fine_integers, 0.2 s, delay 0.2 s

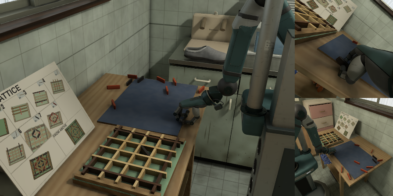R 0 426 4, -13 22 -97, 6 97 21, 0, tips 18 35 105, 19 55 107, 6 45 64. Base. Camera -1070 316 662, 87 21 -45, 24 -97 1
47,42590,380,-747,-29810,-3308,0,1760,3505,10545,1887,5467,10678,632,4467,6438,0,0,0

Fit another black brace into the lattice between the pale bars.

54,42275,363,-758,-29833,-3217,0,1759,3723,10440,1884,5246,10564,631,4477,6421,26,0,-2
